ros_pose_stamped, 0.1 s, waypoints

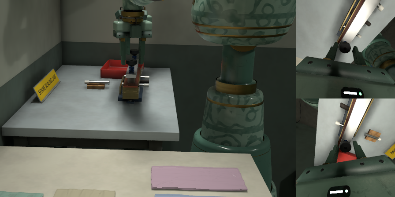R 328 -195 928, 0 -1 -100, 82 57 0, 46. L 325 -5 929, 0 -1 -100, -95 -32 1, 46. Base. Camera 249 1390 1202, 2 -96 -27, -100 -2 3
right_pose: {position: {x: 0.3282, y: -0.1948, z: 0.9278}, orientation: {x: 0.464, y: 0.886, z: -0.002, w: 0.002}}
right_gripper: {position: 0.0456}
left_pose: {position: {x: 0.3248, y: -0.0049, z: 0.9291}, orientation: {x: 0.812, y: -0.584, z: 0.001, w: 0.004}}
left_gripper: {position: 0.0462}
base: {forward: 0.0000, left: 0.0000, turn_left: 0.000}

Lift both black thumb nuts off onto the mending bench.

right_pose: {position: {x: 0.3273, y: -0.1947, z: 0.9280}, orientation: {x: 0.460, y: 0.888, z: -0.002, w: 0.002}}
left_pose: {position: {x: 0.3255, y: -0.0050, z: 0.9285}, orientation: {x: 0.814, y: -0.581, z: 0.001, w: 0.004}}
base: {forward: -0.0004, left: 0.0002, turn_left: 0.000}
